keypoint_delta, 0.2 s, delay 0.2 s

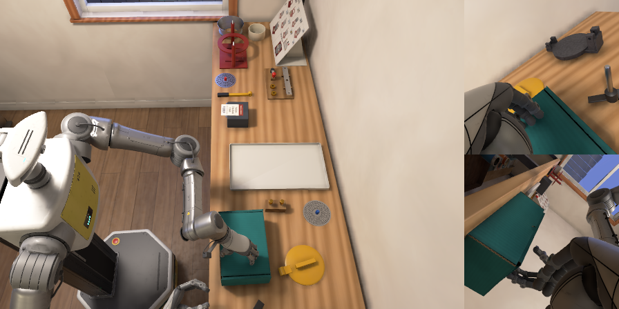R -92 1192 201, 100 -7 4, -4 -9 99, 29, tips 15 28 134, 24 73 135, 7 73 135, -12 75 132. L 19 1196 336, -7 99 -10, -99 -6 12, 93, tips 10 4 134, 24 -106 135, 6 -104 135, -12 -104 131. Base. Camera 2194, 0 83 55, 100 0 0

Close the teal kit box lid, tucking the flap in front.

R500500500500500504500501495t500500500i500500500m500500500r500500500 L488506500533517501541482500t500500499i500500500m501498499r500498500 B500500500
